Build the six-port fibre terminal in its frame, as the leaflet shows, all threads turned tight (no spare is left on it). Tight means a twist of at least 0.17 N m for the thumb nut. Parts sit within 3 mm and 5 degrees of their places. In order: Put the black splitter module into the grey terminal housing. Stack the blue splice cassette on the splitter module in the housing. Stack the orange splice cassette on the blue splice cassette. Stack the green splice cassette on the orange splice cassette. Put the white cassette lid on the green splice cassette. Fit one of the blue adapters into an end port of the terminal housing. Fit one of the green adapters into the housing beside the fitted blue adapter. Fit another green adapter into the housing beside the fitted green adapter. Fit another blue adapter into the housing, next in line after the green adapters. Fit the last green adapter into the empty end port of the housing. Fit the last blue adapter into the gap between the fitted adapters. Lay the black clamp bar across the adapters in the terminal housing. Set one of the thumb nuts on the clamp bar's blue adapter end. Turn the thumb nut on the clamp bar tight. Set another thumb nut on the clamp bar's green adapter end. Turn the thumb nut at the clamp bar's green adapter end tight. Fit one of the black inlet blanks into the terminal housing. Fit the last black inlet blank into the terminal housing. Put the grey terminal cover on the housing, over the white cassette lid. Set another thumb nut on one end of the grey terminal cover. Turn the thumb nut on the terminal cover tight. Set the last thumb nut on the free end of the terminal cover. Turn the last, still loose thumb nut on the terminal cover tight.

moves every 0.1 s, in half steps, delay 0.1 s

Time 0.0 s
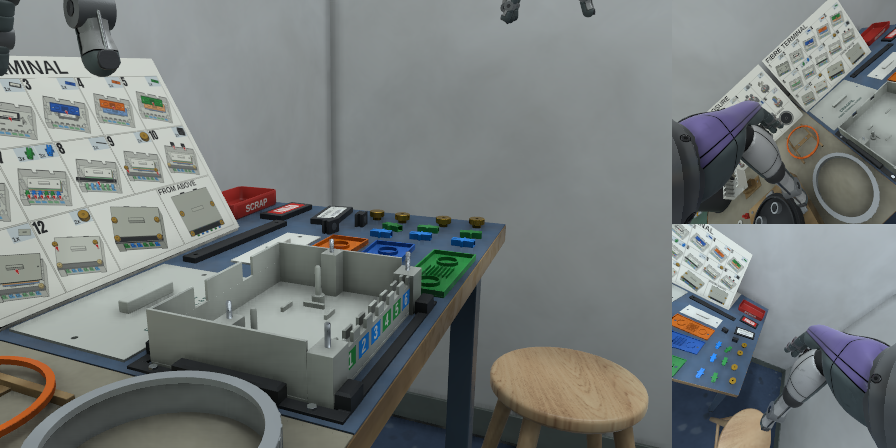C514 R576479478500600500420500560096t515488623i521606624m504606625r487607622e652476449 L461497326500600500580500440096t515512623i521394624m504394625r487393622e501485249

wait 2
R500502500 L500502500e505492497
Re500502503 Le508484494
Le514474493
Re500500503 Le516470490
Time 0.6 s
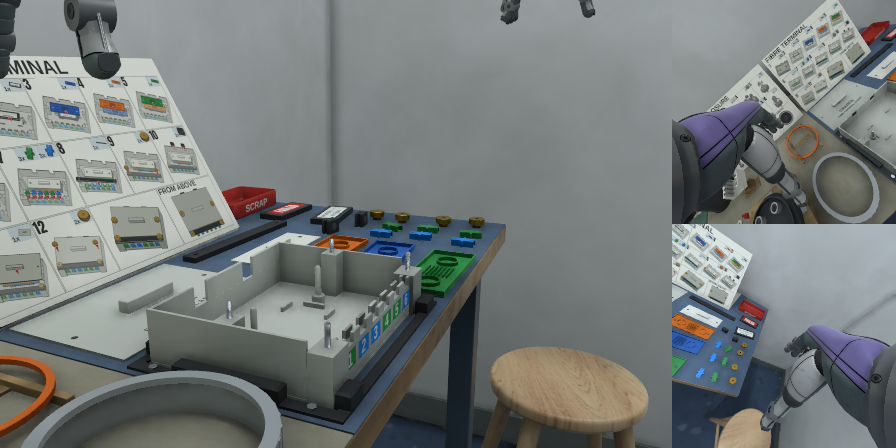C514 R576479478500600500420500560096t515488623i521606624m504606625r487607622e652476449 L461497326500600500580500440096t515512623i521394624m504394625r487393622e502484248

Re499502504 Le516468490
Re499504504 Le517464488
Re498504506 Le517458488
R500504500e496506507 Le517456488
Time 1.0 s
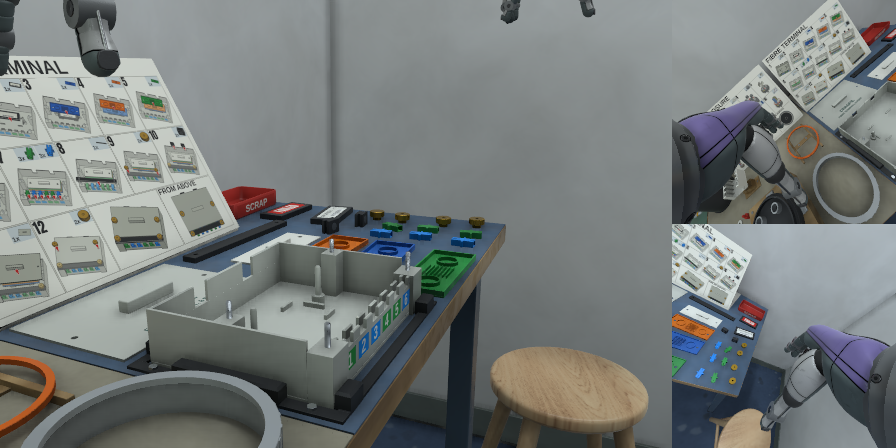C514 R576479478500600500420500560096t515488623i521606624m504606625r487607622e652477450 L461497326500600500580500440096t515512623i521394624m504394625r487393622e505477246

Re495508506 L500502500e516456490
Re493510505 L500504500e515456491
Re492508504 Le512454492
Re489510504 Le511454493
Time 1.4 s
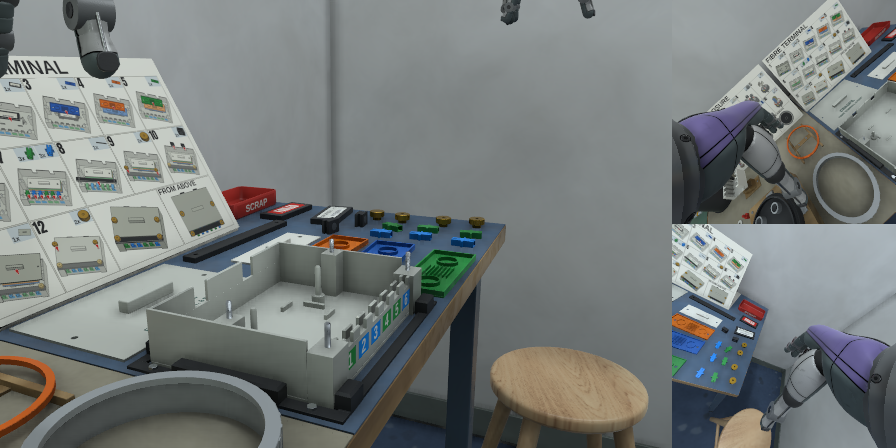C514 R576479478500600500420500560096t515488623i521606624m504606625r487607622e652478451 L461497326500600500580500440096t515512623i521394624m504394625r487393622e508469244

Re489510501 Le511454493
Re490508500 Le507458495
R500502500e493504496 L500502500e505460497
Re494502495 Le503466497
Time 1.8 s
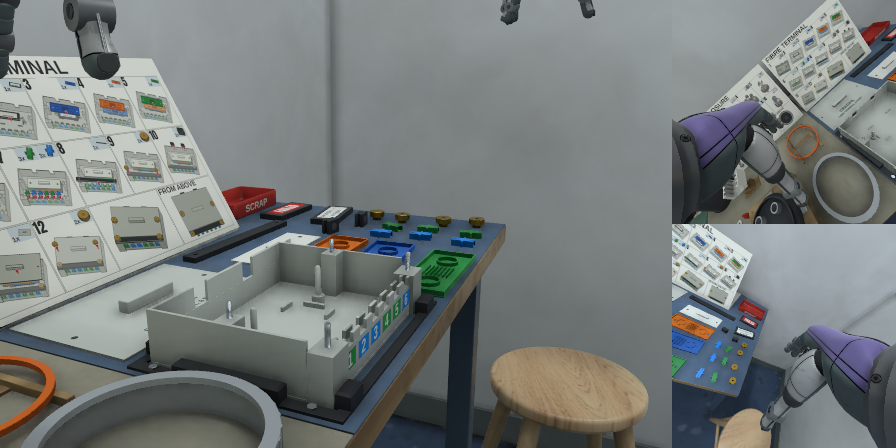C514 R576479478500600500420500560096t515488623i521606624m504606625r487607622e649480452 L461497326500600500580500440096t515512623i521394624m504394625r487393622e510459243

Re495500493 Le503466497
Re495498491 Le500468497
Re497496487 Le498466499
Re499494486 Le498466499
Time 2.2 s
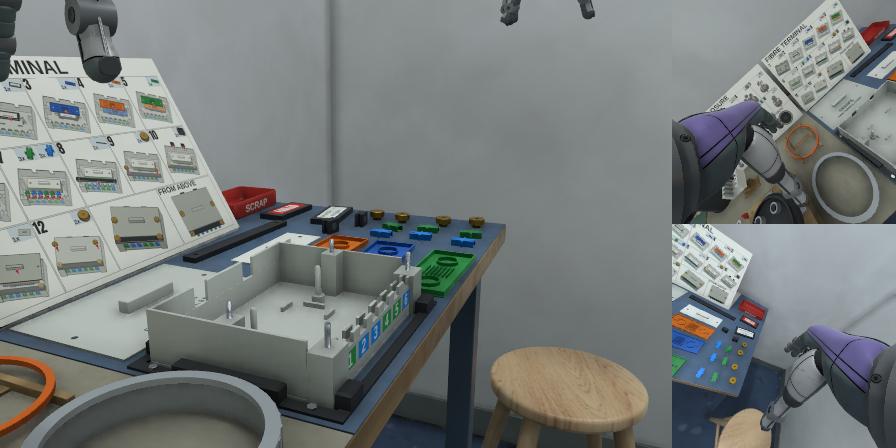C514 R576479478500600500420500560096t515488623i521606624m504606625r487607622e649481450 L461497326500600500580500440096t515512623i521394624m504394625r487393622e511453242

Re500492484 Le498470499
Re501490483 Le497472500
R500498500e502486481 Le497472500
Re504484480 L500500500e497474500
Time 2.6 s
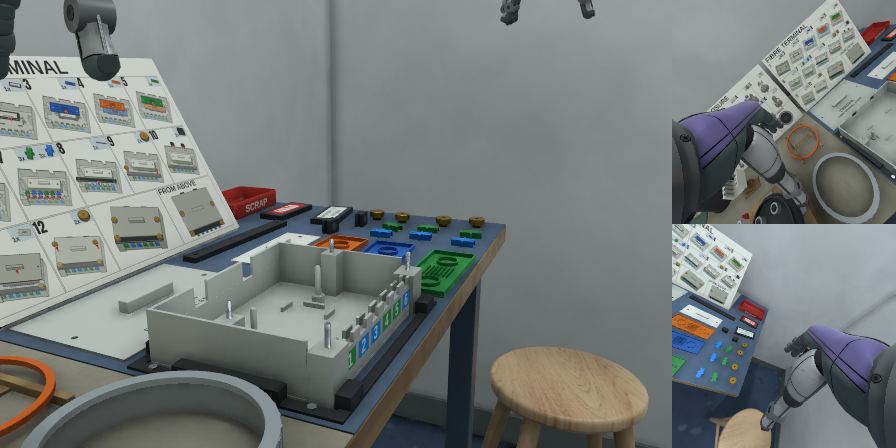C514 R576479478500600500420500560096t515488623i521606624m504606625r487607622e649480447 L461497326500600500580500440096t515512623i521394624m504394625r487393622e510446242

Re505482478 L500498500e497476500
Re505484481 Le499480502
R500500500e504486485 Le500486500
Re502490488 Le500492500
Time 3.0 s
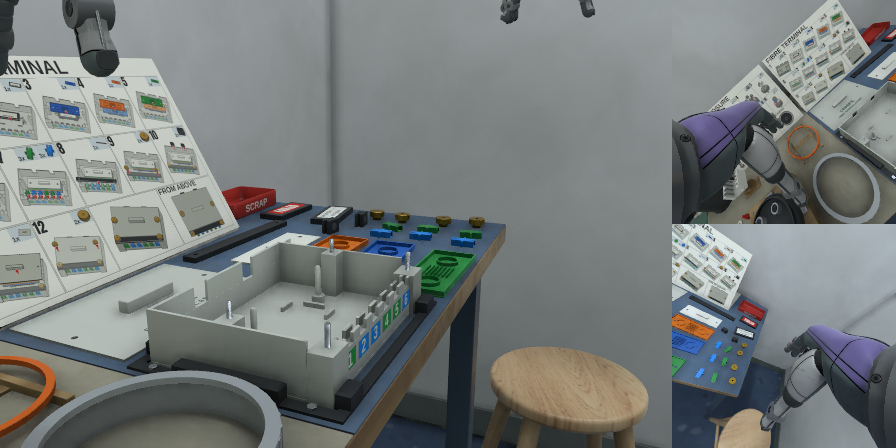C514 R576479479500600500420500560096t515488623i521606624m504606625r487607622e650476443 L461497326500600500580500440096t515512623i521394624m504394625r487393622e510441242

R500496500 L500494500
R501496498e502494494 Le500494500
hold
hold
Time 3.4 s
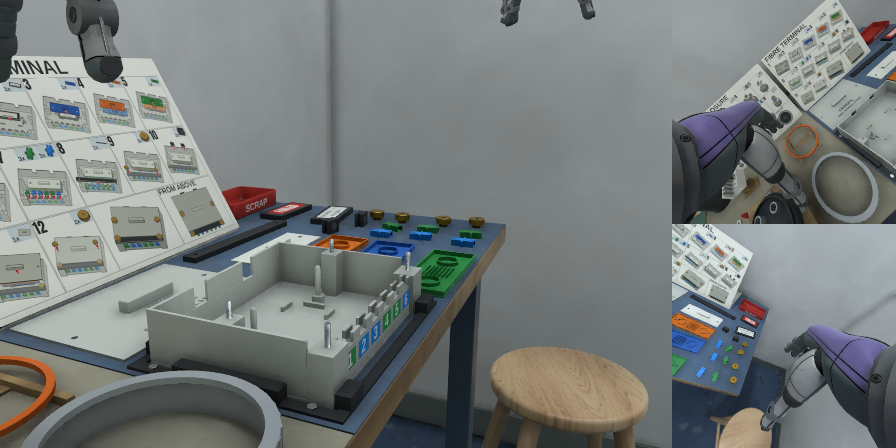C514 R576479478500600500420500560096t515488623i521606624m504606625r487607622e650475441 L461497326500600500580500440096t515512623i521394624m504394625r487393622e510440242

hold
hold
hold
hold
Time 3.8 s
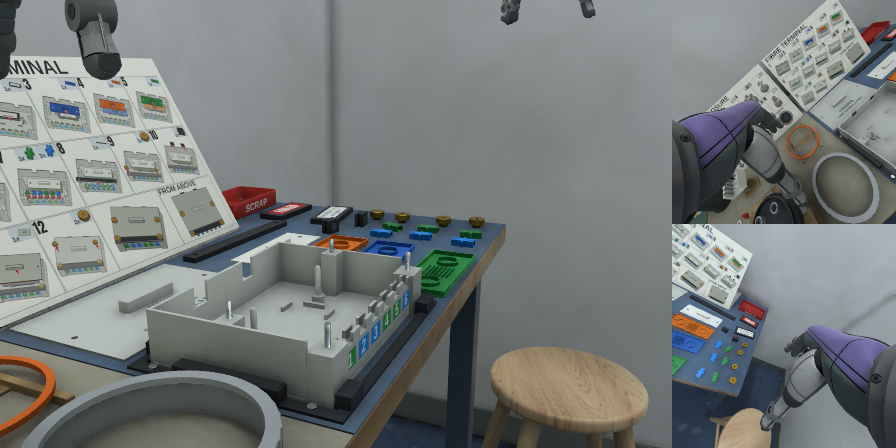C514 R576479478500600500420500560096t515488623i521606624m504606625r487607622e650475441 L461497326500600500580500440096t515512623i521394624m504394625r487393622e510440242

hold
Ri501500500r500494501
Ri502500500m501500500r500467498
Rm502500500r502439474
Ri502500500m502500500r502447453
Rr504474452
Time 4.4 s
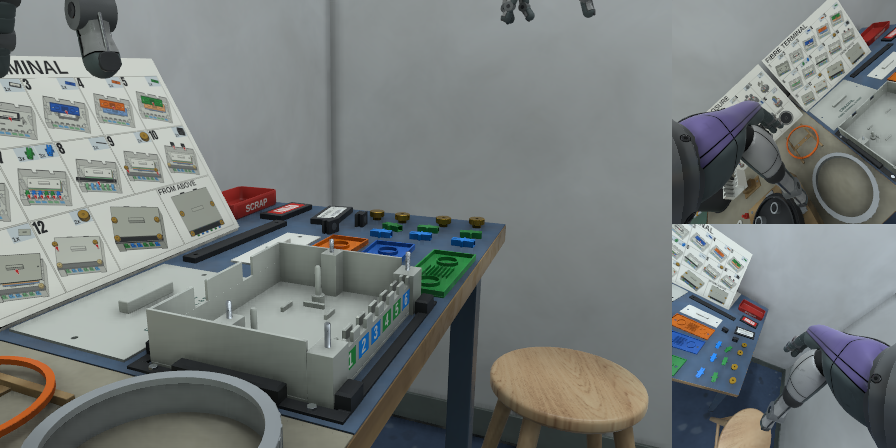C514 R576479478500600500420500560096t515488623i523605624m505606625r486567616e650475441 L461497326500600500580500440096t515512623i521394624m504394625r487393622e510440242

Rr501494475
hold
Rr500500495
R495508503t500505501i500492501m500495500
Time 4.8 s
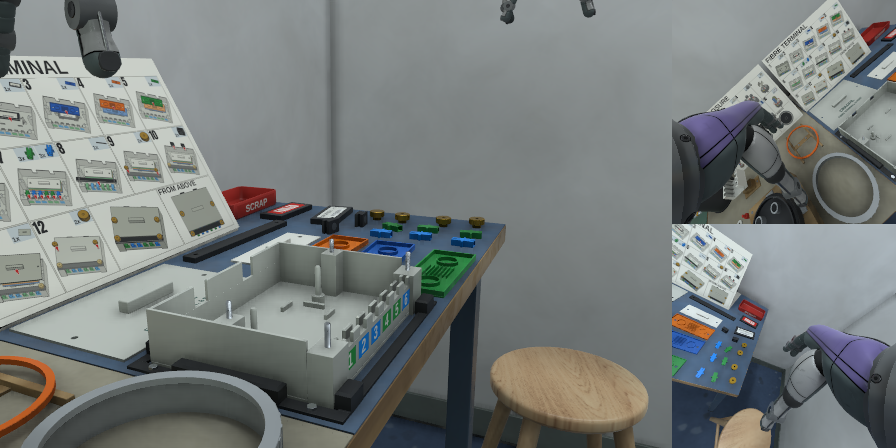C514 R576479478500600500420500560096t515488623i524605624m506606625r490540570e650475441 L461497326500600500580500440096t515512623i521394624m504394625r487393622e510440242

R485524506500498500500t500510501i500486501m500489500
R470546512t500512501i500487500m500488500
R456570519500496500500t500513500i500489500m500488500
R445588522500494500500t500512500i500490500m500488500
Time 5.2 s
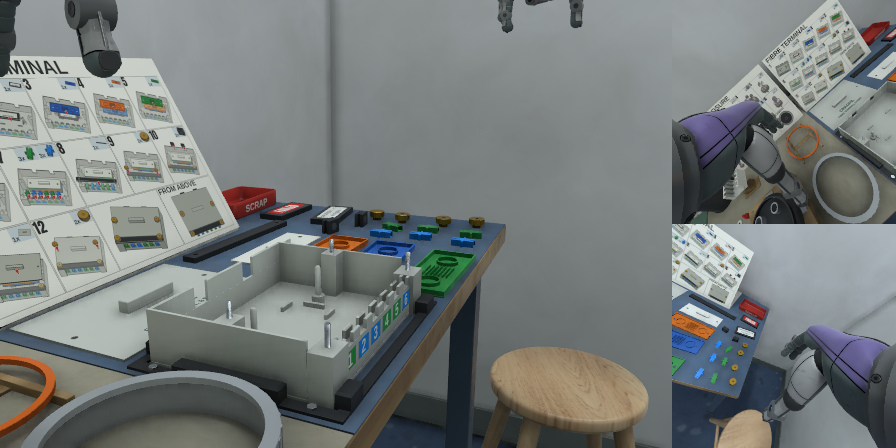C514 R573483480500600500419500559081t515498624i524592625m506596625r490540566e649476441 L461497326500600500580500440096t515512623i521394624m504394625r487393622e510440242

R443594523t500511500i500495500m500489500
R440598523502496501500t500506500i500496500m500495500
R438600525502494501500t500502500
R440598526502494501500t500510499i499493499m500495499r500500498
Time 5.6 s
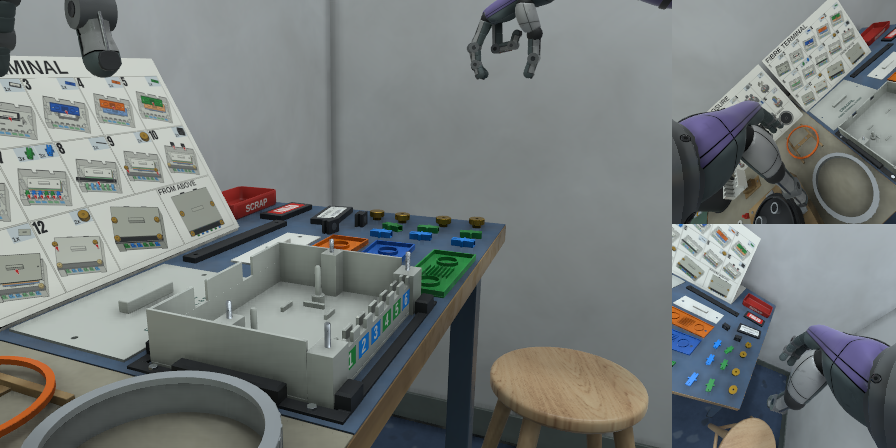C514 R562502484501600499418501557057t515511624i524583625m506583625r490540566e642482439 L461497326500600500580500440096t515512623i521394624m504394625r487393622e510440242

R441596524502494501500t500501500i500499500m500499500r500500501
R441596524502494501500m500499500r500500501
R440598523
R441596524502496501500i500501500
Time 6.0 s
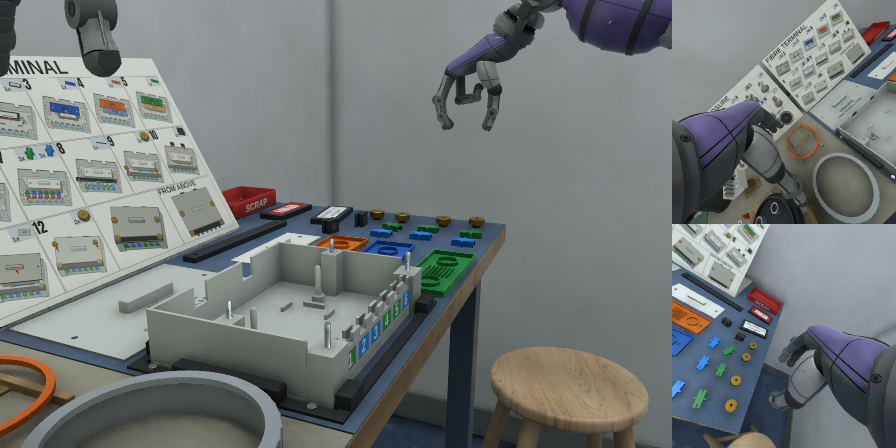C514 R550522489501600499415501553052t515514624i524580625m506581625r490540566e631489438 L461497326500600500580500440096t515512623i521394624m504394625r487393622e510440242

R441596524502494501500
R447586521
R459566515502496501500
R474542510
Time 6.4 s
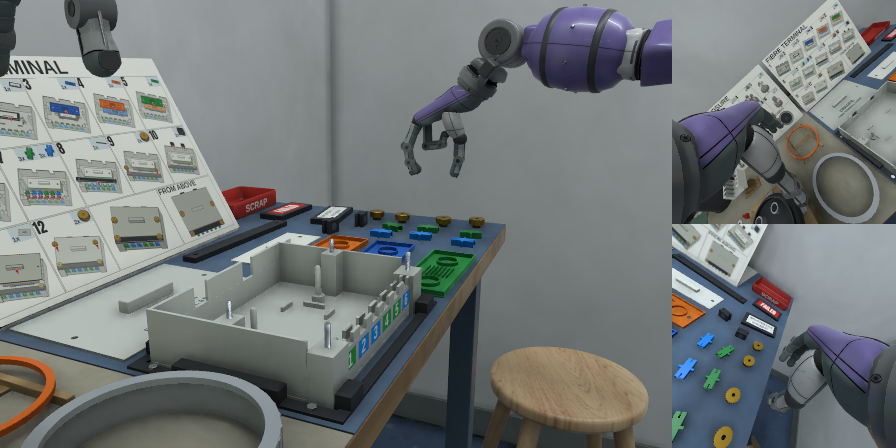C514 R538541494500600499413501550054t515512624i524581625m506581625r490540566e616492436 L461497326500600500580500440096t515512623i521394624m504394625r487393622e510440242

R488518505
hold
hold
hold
